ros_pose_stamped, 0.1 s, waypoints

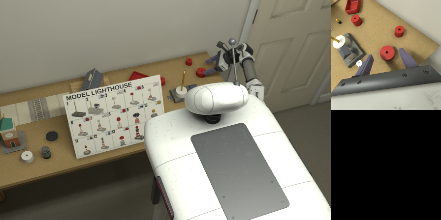R 783 -331 61, 37 61 -70, 85 -52 -1, 74. Base. Camera -449 451 1548, 55 -26 -79, -33 -94 7
pose: {position: {x: 0.7835, y: -0.3312, z: 0.0612}, orientation: {x: -0.806, y: -0.450, z: -0.335, w: 0.190}}
gripper: {position: 0.0736}
base: {forward: 0.0000, left: 0.0000, turn_left: 0.000}

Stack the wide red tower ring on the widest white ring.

pose: {position: {x: 0.7840, y: -0.3310, z: 0.0600}, orientation: {x: -0.806, y: -0.451, z: -0.334, w: 0.188}}
base: {forward: 0.0005, left: 0.0001, turn_left: 0.000}
